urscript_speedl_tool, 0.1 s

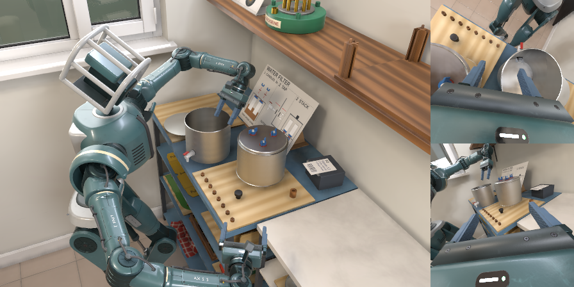R 92 933 837, 14 0 99, 99 0 -14, 109. L 37 876 1380, -42 84 -35, -67 -2 75, 70. Base. Camera 1108, 0 59 81, 100 0 0

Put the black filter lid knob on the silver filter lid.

speedl(in_tool([0.000, 0.000, 0.000, 0.00, 0.00, 0.00]), a=5) # right
rq_move(3) # right
speedl(in_tool([0.000, 0.000, 0.000, 0.00, 0.00, 0.00]), a=5) # left
rq_move(92) # left
set_base([0.017, 0.001, -0.03])
